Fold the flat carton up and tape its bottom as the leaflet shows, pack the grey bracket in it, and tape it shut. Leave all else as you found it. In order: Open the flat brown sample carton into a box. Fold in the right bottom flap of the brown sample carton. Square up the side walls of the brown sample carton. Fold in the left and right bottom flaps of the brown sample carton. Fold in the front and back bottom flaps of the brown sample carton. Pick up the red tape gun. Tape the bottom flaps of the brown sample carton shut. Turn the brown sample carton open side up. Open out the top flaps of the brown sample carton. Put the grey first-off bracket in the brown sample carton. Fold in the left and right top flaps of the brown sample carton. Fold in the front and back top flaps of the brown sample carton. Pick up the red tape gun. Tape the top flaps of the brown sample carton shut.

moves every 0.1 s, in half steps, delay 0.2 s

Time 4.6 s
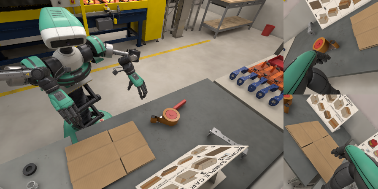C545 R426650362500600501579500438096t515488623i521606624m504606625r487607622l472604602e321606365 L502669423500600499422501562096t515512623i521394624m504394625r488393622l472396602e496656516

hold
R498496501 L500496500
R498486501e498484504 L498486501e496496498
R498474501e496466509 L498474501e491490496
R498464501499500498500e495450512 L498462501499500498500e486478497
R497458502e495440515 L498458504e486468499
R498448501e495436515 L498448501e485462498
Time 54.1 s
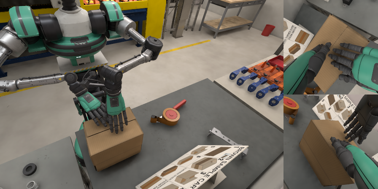C545 R455657368504600497582495442030t556604574i529642598m504656599r483645597l460623585e350603357 L476640361490585551481448583028t556396574i527357597m507349604r483355598l460377585e521594429

R499506494502502503500m497498502
Ri497502497m498497503 Lm503514512
Ri498502496m499496505
Ri498501496m499495506 Lm503513512
R498506497i498501496m499494506
Ri500500498m499494506 Lm503512511
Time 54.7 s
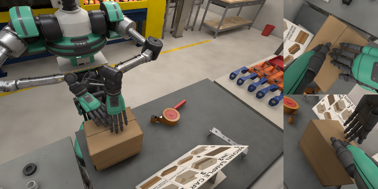C545 R455657367504600496582495443030t556604574i526643598m502656599r483645597l460623585e350603357 L475640361490585551482448583028t556396574i527357597m506349604r483355598l460377585e521594429

Ri501500501m500494506 Lm503512511
Lm502511510
R500500500 L499514503
R502466515508504509500i501500501 L509484495
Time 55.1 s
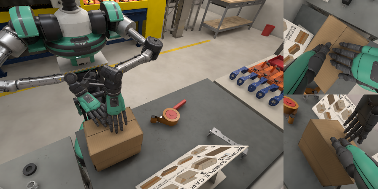C545 R455657367504600496581495442030t556604574i526644595m503655600r483645597l460623585e350604357 L475640362490585551482448583028t556396574i527357597m506349604r483355598l460377585e521594429

R505428532513506513500m499494507 L520448483m502510509
R504408549515504517500m500495506 L534428468m500508507
R498408555513504518500i500501499e555464479 L541428464
R494408541508502514500i500501498m501497503e543458482 L530418475m498501501
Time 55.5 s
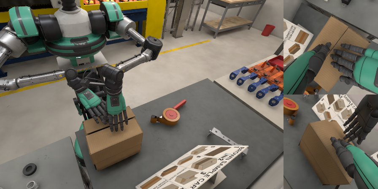C545 R455650370500600500580500440029t556604574i527644596m503652602r483645597l460623585e354602356 L477635360490583555483444581024t556396574i527357597m508356612r483355598l460377585e520592427

R492410518m501503497 L514406489m498492493
R483424494m501505495 L512416505494500501500m498490491
R469442474504500502500i500501498 L519442517488500503500m499491491
R454464453i500501498 L536472532481500504500m499494493e551498558
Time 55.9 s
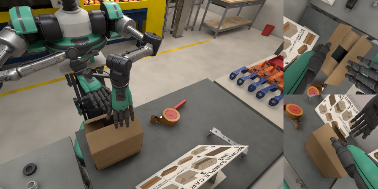C545 R453629378492599506579510439028t556604574i527643598m504650605r483645597l460623585e361593352 L483616355489581557484442580025t556396574i527357597m505355610r483355598l460377585e518582424

R444478440504498502500 L547492544476500507500
R437488433502498503500 L554506552474500506500
R433492430503500505500 L552512553474500506500
R432492429503500505500 L551514551474500506500
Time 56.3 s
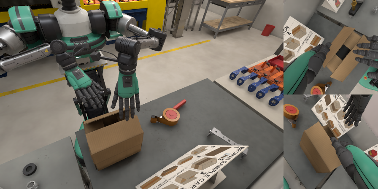C545 R445623369491599507579512440028t556604574i526641600m504653602r483645597l460623585e350589354 L489611360486587547486452586029t556396574i527357597m504347602r483355598l460377585e526582433

R432492429 L552514548472500507500
R434492428502498503500 L552514548472500507500
R433492430503498505500 L553514550474500506500
R433490430 L553514550474498506500
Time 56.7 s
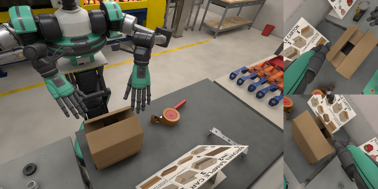C545 R430621353488599509579515441028t556604574i526641600m504653602r483645597l460623585e331585362 L501614371482595526488472595029t556396574i527357597m504347602r483355598l460377585e538588460

R432490429502500503500 L553514550472498507500
R434490428502500503500 L551514551472500507500
R438492435502500503500 L548512546475500508500
R458494457 L532508530484500505500
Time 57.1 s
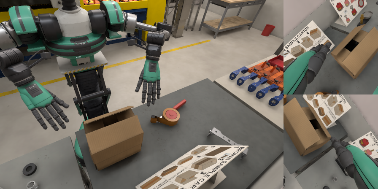C545 R418620341485598511579518442028t556604574i526641600m504653602r483645597l460623585e323583367 L511617379478597509488488599029t556396574i527357597m504347602r483355598l460377585e540588478

R483498482501500502500
hold
hold
hold
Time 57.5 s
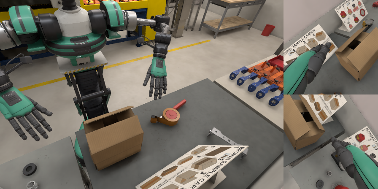C545 R409618332484598512579520442028t556604574i526641600m504653602r483645597l460623585e320582370 L517618385475597497489500599029t556396574i527357597m504347602r483355598l460377585e538584494

R501500502
hold
R501502502
R501502502
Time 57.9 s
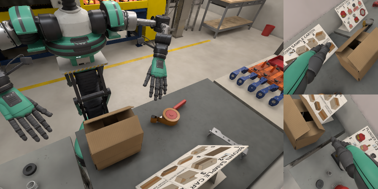C545 R409618331483598512579521442028t556604574i526641600m504653602r483645597l460623585e320582370 L517618385475597497489500599029t556396574i527357597m504347602r483355598l460377585e538584494

hold
hold
hold
Lt503502501i499501502m500500501
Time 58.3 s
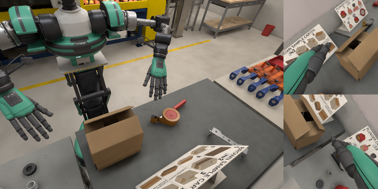C545 R409619332483598512579521442028t556604574i526641600m504653602r483645597l460623585e320582370 L517618385475597497489500599029t556396574i527357597m504347602r483355598l460377585e538584494

Lt518519511i498509510m500506507r500502502
Lt521547530i496522520m500521517r501510510l502503504
Lt500574543i496530522m500530519r503518516l506508510
Lt457589539i496527516m500538515r504528518l510516515
Lt442572521i498517508r503521512l510515513
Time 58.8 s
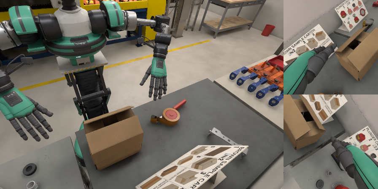C545 R409619332483598512579521442028t556604574i526641600m504653602r483645597l460623585e320582370 L517618385475597497489500599038t573414586i525366608m504355610r483358601l460378586e538584494

Lt459540504m500515502r502515507l506509507
Lt483518497i500502501r501510503l502504503
Lt491507498l501501501
Lr500504501 B500501504
